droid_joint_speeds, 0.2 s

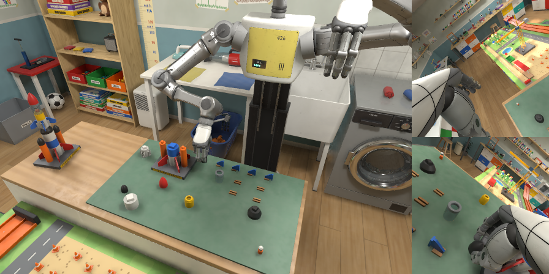R joints 32 50 -70 127 9 -80 83, 521 -167 65, 1 0 -100, 100 2 1, 20, tips 15 32 134, 25 68 135, 7 68 135, -11 44 64. L joints 94 69 -51 110 83 -96 61, 632 238 595, 0 0 -100, -100 0 0, 104, tips 9 10 133, 25 -112 135, 7 -113 135, -11 -113 131. Torso joints 855. Base. Camera 1328 197 830, -74 -32 -59, -39 92 -1

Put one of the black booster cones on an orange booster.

[0.35, 0.34, 0.23, 0.26, 0.61, 0.11, -0.33, 0.95, 0.002, 0.009, -0.003, 0.000, -0.007, -0.002, 0.000, 0.000, 0.000, 0.000, 0.001, -0.005, 0.00, 0.00, 0.00, 0.00, 0.00, 0.00, 0.00, 0.00, 0.000, 0.000, 0.000, 0.000, 0.000, 0.000, 0.000, 0.000, 0.000, 0.000, 0.000, 0.000, 0.001, 0.000, 0.000, 0.00]
